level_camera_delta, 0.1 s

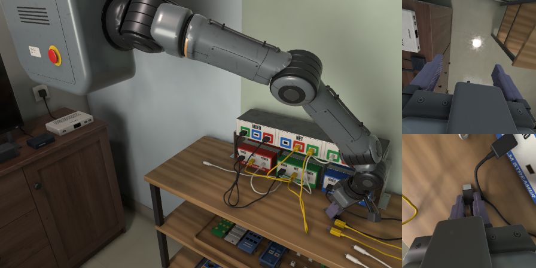R 380 686 761, -19 92 36, 88 0 47, 19. L -416 345 1357, 0 100 0, 80 0 -60, 94. Base. Camera 704, -2 46 89, 100 5 0

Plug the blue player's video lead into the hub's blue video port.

R500486500500500500482 L500500500 B500500500
